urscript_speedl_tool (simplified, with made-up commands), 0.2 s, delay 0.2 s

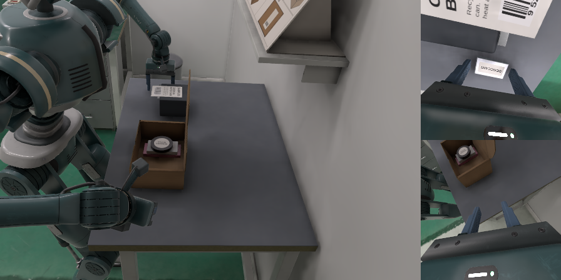R -104 614 513, 19 74 65, 96 0 -29, 46. L -144 763 1266, -1 100 -1, -100 -1 -1, 85. Base. Camera 1605, 5 63 78, 100 -8 0

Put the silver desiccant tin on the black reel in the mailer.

right: speedl(in_tool([0.000, 0.000, 0.000, 0.00, 0.00, 0.00]), a=5)
right: rq_move(148)
left: speedl(in_tool([0.000, -0.001, 0.003, -0.02, 0.00, 0.00]), a=5)
left: rq_move(69)
set_base([0.000, 0.000, 0.00])
